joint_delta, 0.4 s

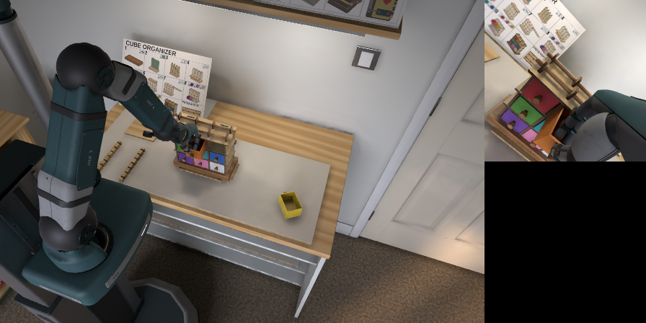R joints -82 25 130 -13 -5, 114 475 199, 6 1 -100, 7 100 1, 7, tips 14 36 123, 21 57 124, 4 59 124. Torso joints 757. Base. Camera 530 -252 1108, -19 62 -76, 94 33 3

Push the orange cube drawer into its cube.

R504426596477484503t500498501i500503501m500501501 B500500500
